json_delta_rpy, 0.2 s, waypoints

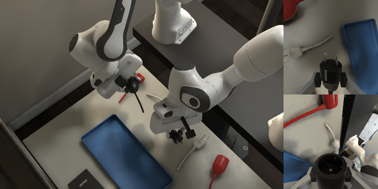R 448 -144 144, -41 57 -72, -83 10 55, 49. L 443 97 89, 36 29 -89, 92 -30 27, 35. Camera 900 482 1393, -31 -39 -86, -76 65 -2

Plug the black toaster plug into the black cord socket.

{"right": {"position": {"x": 11.0, "y": 12.3, "z": 16.0}, "rotation": {"roll": 10.7, "pitch": 6.3, "yaw": -5.5}, "grip": 0.49}, "left": {"position": {"x": -15.4, "y": -21.5, "z": 12.3}, "rotation": {"roll": 0.8, "pitch": -7.5, "yaw": -17.1}, "grip": 0.00}}
